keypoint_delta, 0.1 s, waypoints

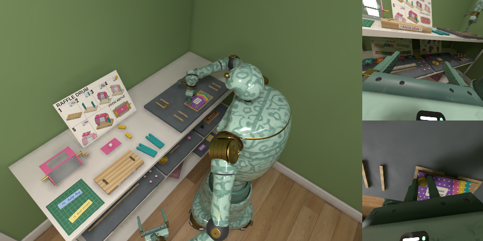R 105 1075 1122, 0 100 0, 23 0 97, 24. L -101 1157 378, -36 7 93, 93 4 36, 110. Base. Camera 1132, 3 75 66, 100 -4 0

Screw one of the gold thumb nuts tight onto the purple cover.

R501501499486500515517500486 L500499500 B500500500
